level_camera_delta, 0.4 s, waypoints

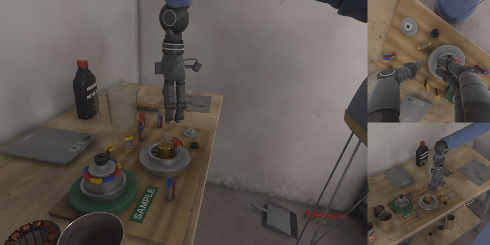R -22 264 614, 1 100 0, 26 -1 -97, 33, tips 0 -28 177, 15 27 178, -15 27 178. Camera 399, 3 43 90, 100 -7 0

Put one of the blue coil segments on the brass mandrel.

R464501601501582500501t500500500i500500500m500500500
